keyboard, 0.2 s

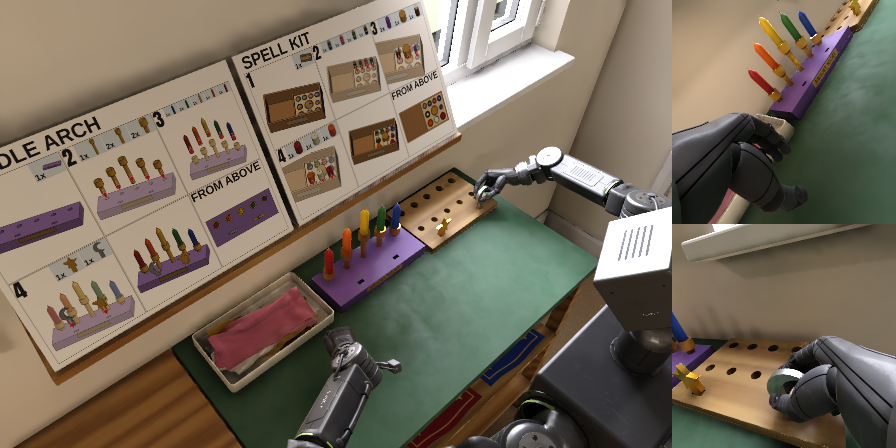R 392 1029 1093, -58 64 -50, -65 0 76, 4, tips 13 33 103, 19 50 105, 5 49 105, -8 34 48, -18 35 43. L 19 1022 608, -4 99 16, 23 17 -96, 38, tips 13 -14 105, 18 -64 105, 3 -64 105, -10 -65 102, -23 -67 92. Base. Camera 1091, 0 72 70, 100 0 0

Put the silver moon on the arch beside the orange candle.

R> r8 x4 ring -1 1 -1
